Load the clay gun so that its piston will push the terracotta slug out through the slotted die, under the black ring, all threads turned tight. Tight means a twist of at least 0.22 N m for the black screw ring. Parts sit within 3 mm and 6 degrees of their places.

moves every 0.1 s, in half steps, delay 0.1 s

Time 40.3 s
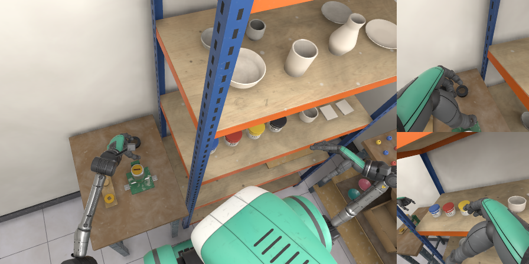C562 R624731344417555490481489598096t515488623i521606624m504606625r487607622l472604602e637778294 L459769378542589514531500405047t515496624i515411625m507457575r490460566l479460559e428754266

L487554573491520531500
L486560568493520532500
L486566564495520533500
L486572559497522533500
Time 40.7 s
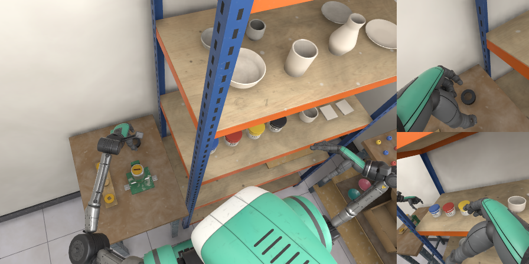C562 R624731344417555490481489598096t515488623i521606624m504606625r487607622l472604602e637778294 L456782391523597503515499401047t515496624i515411625m507457575r490460566l479460559e435754282

L486572553498520532500
L487568542498518530500
L488558534500516526500
L492546525503512519500
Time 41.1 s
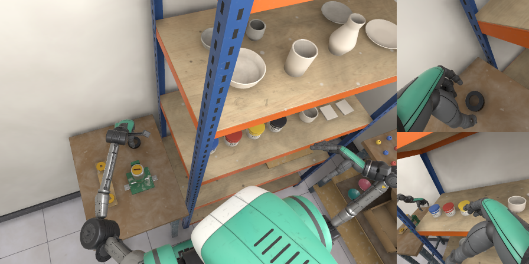C562 R624731344417555490481489598096t515488623i521606624m504606625r487607622l472604602e637778294 L454794399505600499503499400047t515496624i515411625m507457575r490460566l479460559e441754292

L494528515503506512500
L496514505
hold
L501500498500500500500
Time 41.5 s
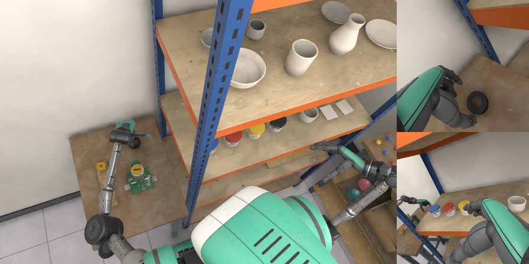C562 R624731344417555490481489598096t515488623i521606624m504606625r487607622l472604602e637778294 L453798401500600500500500400047t515496624i515411625m506457575r490460566l479460559e443754293

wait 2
Li501499500
Lt500503500i502495500m499499509
Lt500509500i505490500m498492529
Lt500513499i506487499m499465545
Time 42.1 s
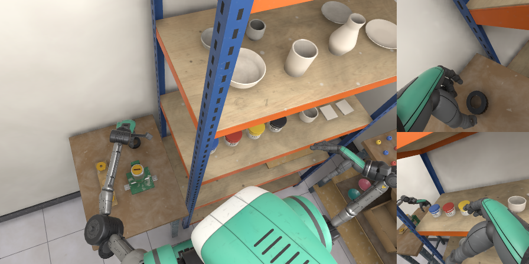C562 R624731344417555490481489598096t515488623i521606624m504606625r487607622l472604602e637778294 L453798401500600500500500400060t515503625i518402626m505453597r490460566l479460559e443755293

Lt500512499i506493500m500446538
Li504494499m502450519
Lm502470503
hold
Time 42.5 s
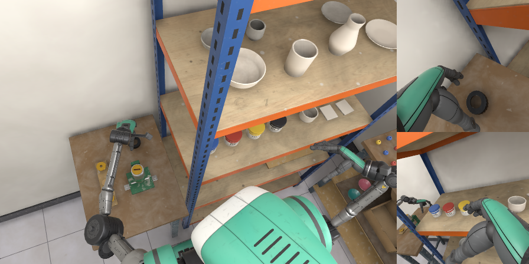C562 R624731344417555490481489598096t515488623i521606624m504606625r487607622l472604602e637778294 L453798401500600500500500400096t515511623i523395624m506396626r490460566l479460559e443755293

hold
L500518500t500494501i500505501m500505500
L501536498t500488501i500511501m500512500
L503548499t500486501i500512501m500512500
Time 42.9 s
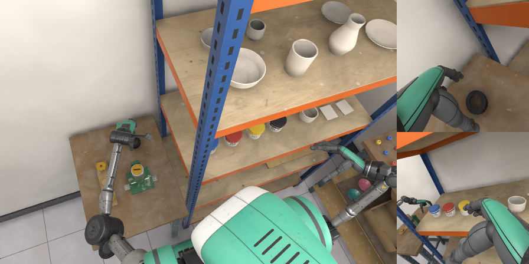C562 R624731344417555490481489598096t515488623i521606624m504606625r487607622l472604602e637778294 L453802401500600500500500400084t515502624i523403626m506403625r490460566l479460559e443756292

L503544499t500493500i500511500m500512500
L501540498t500494500i500504500m500505500
L498532499t500496500i500503500m500505500
L500518500t500496500i501500500m500501500
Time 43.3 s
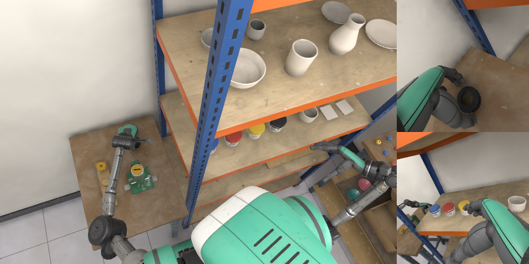C562 R624731344417555490481489598096t515488623i521606624m504606625r487607622l472604602e637778294 L453809401500600500500500400069t515495624i523410626m506411625r490460566l479460559e445758292

Lt500492500i500503500m500504500r500499499l500500499
Lt500499500m500501500r500499500l500501500
Lt500495500m500503500r500500499
Lt500498500r500500501
Lt500496500i500504500m500505500
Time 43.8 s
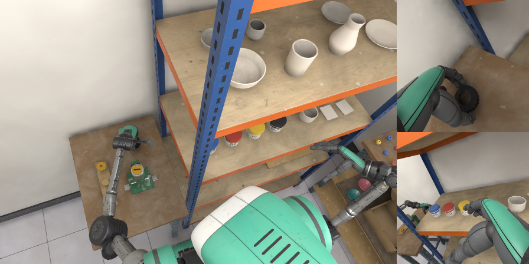C562 R624731344417555490481489598096t515488623i521606624m504606625r487607622l472604602e637778294 L453810401500600500500500400059t515489624i523413626m506416625r490460566l478461559e445758292

Lt500496500m500505500
Lt500496500i500504500m500505500
Lt500501500i500504500m500500499
Li500504500
Li500504500
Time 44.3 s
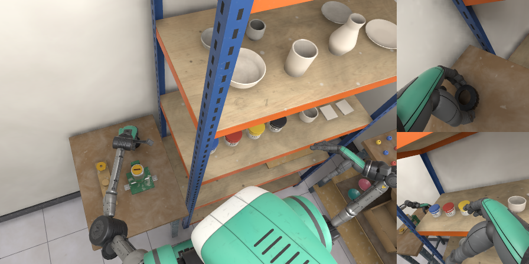C562 R624731344417555490481489598096t515488623i521606624m504606625r487607622l472604602e637778294 L453810401500600500500500400055t515489624i523419626m506418625r490460566l478461559e445758292

Lt500496500i500501500m500501501
Lt501489499i500503499m500504500r500500498l500499499
Lt501482498i500506499m500508499r500500497l501500497
Lt501483498i499508499m500508498r500500497l501499497
Lt501483497i499510499m500510498r500500497
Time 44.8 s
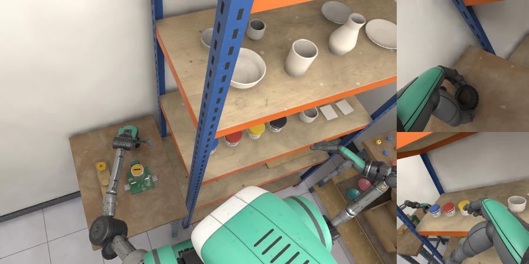C562 R624731344417555490481489598096t515488623i521606624m504606625r487607622l472604602e637778294 L453810401500600500500500400052t515486624i524419625m506419625r490460564l479461557e445758292

Lr500500497l501499498
Lr500500497l500500498
Lt501482498r500500497l500500498
hold
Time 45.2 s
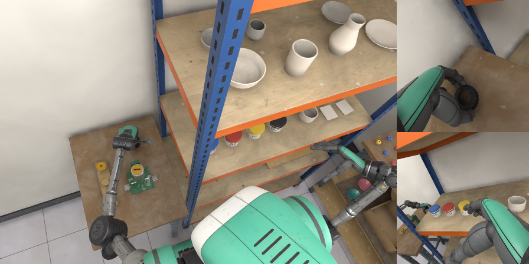C562 R624731344417555490481489598096t515488623i521606624m504606625r487607622l472604602e637778294 L453810401500600500500500400051t515486624i524420625m506419625r490460560l479460554e445758292

L498498499500498500500r500499497l500499498
L497490497500492500500
L497478492500486500500
L495466485500478500500t501482497r500499499l500499499
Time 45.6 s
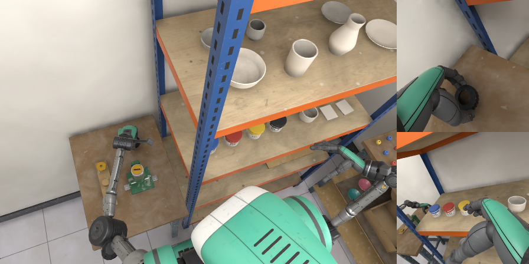C562 R624731344417555490481489598096t515488623i521606624m504606625r487607622l472604602e637778294 L453808400500600500505500400051t515486625i524420625m506419625r490459557l478459552e445758291

L493456480500470500500e479492482
L493450475500464500500
L492446473500462500500r499499499l500500499
L491448470498462499500
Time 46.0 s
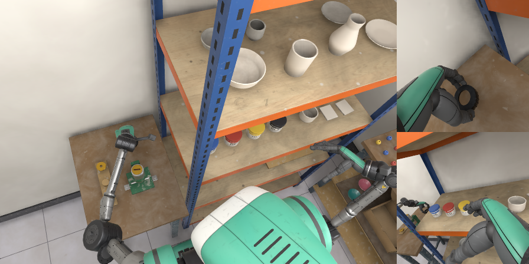C562 R624731344417555490481489598096t515488623i521606624m504606625r487607622l472604602e637778294 L451799395500600501529501404051t515486624i524420625m506419625r490458557l478458551e441757288

L489448469498462499500
L490450467500460500500
L489450465499460502500
L489452465497460501500
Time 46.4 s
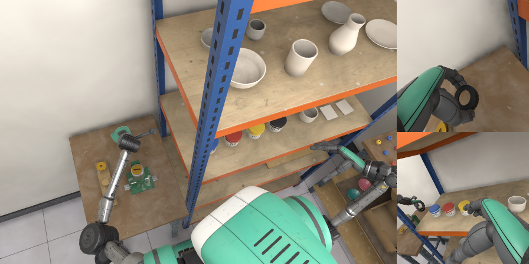C562 R624731344417555490481489598096t515488623i521606624m504606625r487607622l472604602e637778294 L449788389500600501554501416051t515486624i524420625m506419625r490458556l478458551e439757286

L490452463498462499500
L490454461498462499500
L491456459498462499500
L492458457497460501500
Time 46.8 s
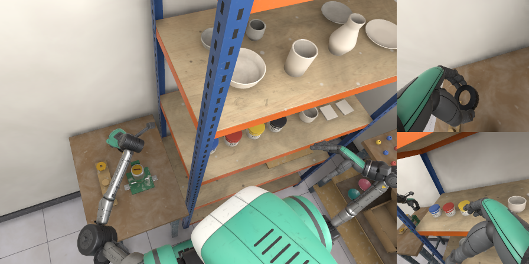C562 R624731344417555490481489598096t515488623i521606624m504606625r487607622l472604602e637778294 L447779381500600501575501434051t515486624i524420625m506419625r490458556l478458551e438755286

L495458456497460501500
L497460455498462499500
L501464452498462499500e494486504
L506466455498464499500e469444502
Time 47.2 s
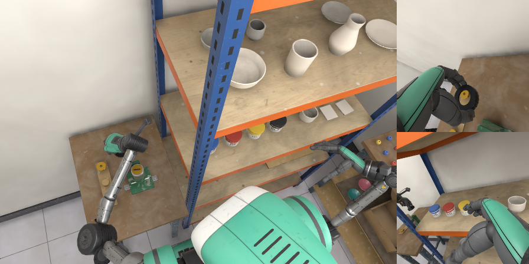C562 R624731344417555490481489597096t515488623i521606624m504606625r487607622l472604602e637778294 L446770370500600501592501461051t515486624i524420625m506419625r490458556l478458551e438754286

L511468455498464499500e444390498
L512474455498466499500e445368496
L515482454498468499500e462378497
L516488463496474498500e483410504
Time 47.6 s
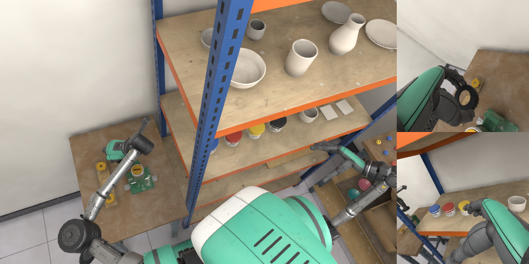C562 R624731344417555490481489598096t515488623i521606624m504606625r487607622l472604602e637778294 L449766362499600502598501480051t515486624i524420625m506419625r490458556l478458551e428732286

L513494475496480498500e494442504
L507496488e498468504
L502500494499496497500
L501500498
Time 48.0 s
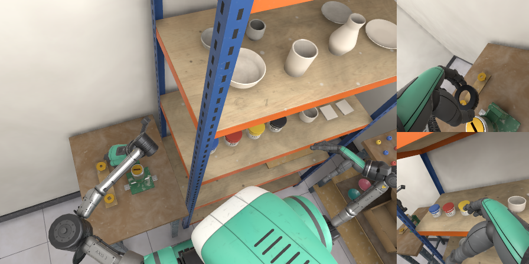C562 R624731344417555490481489598096t515488623i521606624m504606625r487607622l472604602e637778294 L450765359500600501600500490051t515486624i524420625m506419625r490458556l478458551e427724286

hold
hold
L510500498
L521500492e502486505
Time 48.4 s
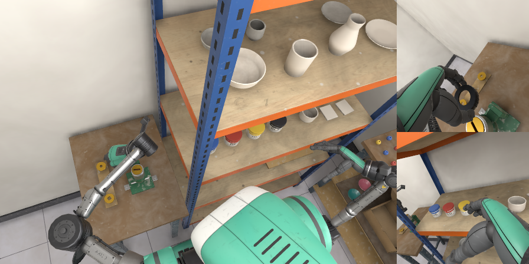C562 R624731344417555490481489598096t515488623i521606624m504606625r487607622l472604602e637778294 L452765358500600500599500490051t515486624i524420625m506419625r490458556l478458551e427724286

L535500484e503476508
L545500480e506470511
L547502481e509476515
L542506483e511482515
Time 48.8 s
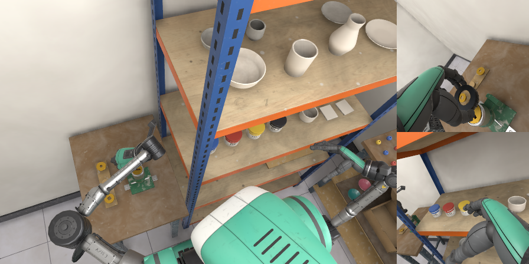C562 R624731344417555490481489597096t515488623i521606624m504606625r487607622l472604602e637778294 L459766355500600501599500490051t515486624i524420625m506419625r490458556l478458551e428719288

L530512486e505490509
L517516492e504492506
L508518497e501494503
L503518499e503494503
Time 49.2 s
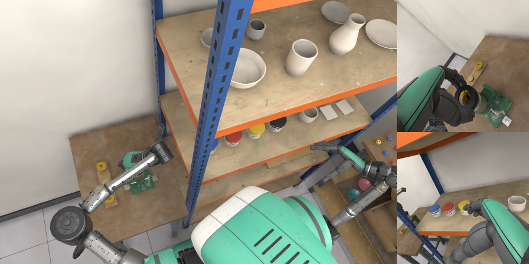C562 R624731344417555490481489598096t515488623i521606624m504606625r487607622l472604602e637778294 L464769353500600500599500490051t515486624i524420625m506419625r490458556l478458551e429717290

L500514500e500492500
L500512500e500490500
L500508500e500490500
Le502488501
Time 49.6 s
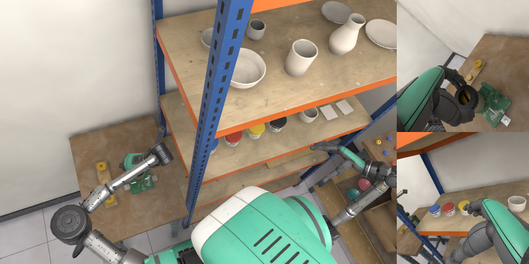C562 R624731344417555490481489598096t515488623i521606624m504606625r487607622l472604602e637778294 L463772353500600500599500490051t515485624i524420625m506419625r490458556l478458551e429715290

L500500500500510500500e500478496
L500500500500526500500e494472484
L500500500500548500500
L500498500500570500500
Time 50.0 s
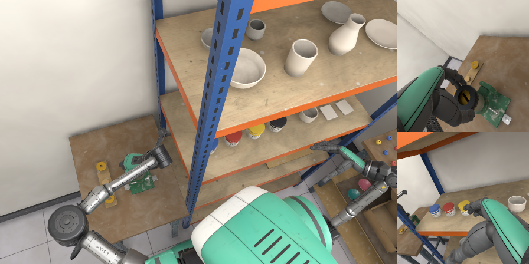C562 R624731344417555490481489597096t515488623i521606624m504606625r487607622l472604602e637778294 L463772353500600500596500473051t515485624i524420625m506419625r490458556l478458551e428711287

L500500500500590500500
L498500499502602501500
L498498499502608501500
L497498501502610501500
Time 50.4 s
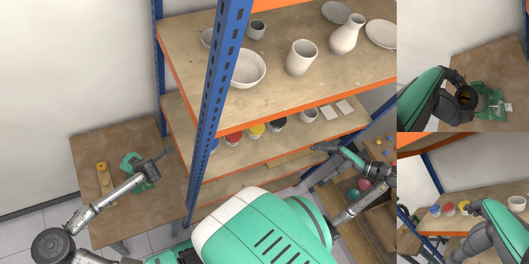C562 R624731344417555490481489597096t515488623i521606624m504606625r487607622l472604602e637778294 L464772353500600500557500418051t515486624i523421625m506420625r490458556l478458551e420713269

L497500501500606500500
L497498501501602498500e491504435
L497498501501598498500
L497498503503592499500
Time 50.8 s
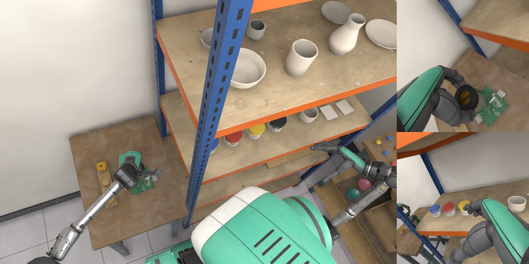C562 R624731344417555490481489598096t515488623i521606624m504606625r487607622l472604602e637778294 L464772353499600499487499401051t516486624i524421625m506420625r490458556l478458551e418715256

L498498504501590498500
L498498504501590498500
L498498504501592498500e503500534
L498498504501596498500
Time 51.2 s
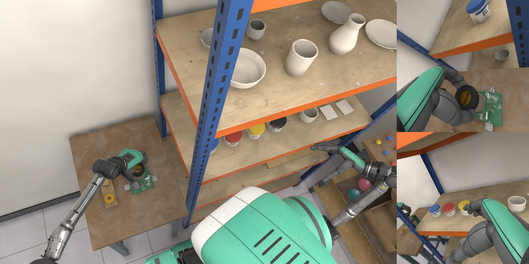C562 R624731344417555490481489597096t515488623i521606624m504606625r487607622l472604602e637778294 L463772353499600500430500428051t517486624i524421625m506420625r490458556l478458551e418716258

L501498503499604497500t497481497m500507499
L501498503499610497500e521502589
L501498503498612499500
L502496505500610500500
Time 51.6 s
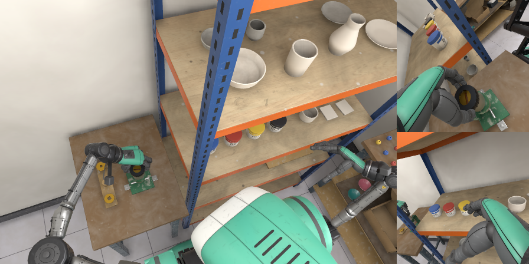C562 R624731344417555490481489597096t515488623i521606624m504606625r487607622l472604602e637778294 L463772353499600501400499495051t517486624i524420625m506420625r490458556l478458551e421716274

L503498503498610499500e544502597
L503498503498612499500
L503498503497612501500t497484497i499508499
L505498504497600501500t499493499i500504500m500504499e549496569
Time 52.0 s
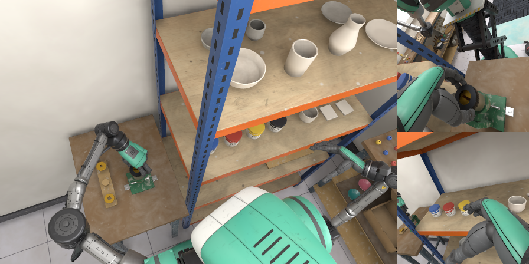C562 R624731344417555490481489598096t515488623i521606624m504606625r487607622l472604602e637778294 L463772353500600501426499567051t516485624i524420625m507419625r490458556l478458551e430717292

L506498502497584501500t500501500i500501500m500501500
L504496502500554500500t500501500i500499500m500499500
L504496502500524500500t499502500i500499500m500499500
L502498501497506501500t499502500i499499500m500498500
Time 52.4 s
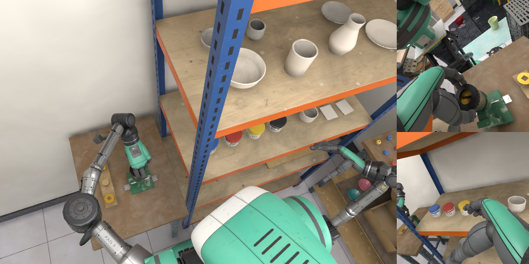C562 R624731344417555490481489598096t515488623i521606624m504606625r487607622l472604602e637778294 L463772353500600501459499591055t517488624i524417626m507417626r490458556l478458551e435716298

Lt500504500i499497500m500496500
Lt499506500i499494500m500495500r500500503l501501504
Li500495500r500501504l500501503
Li500499500r500502507l501502506
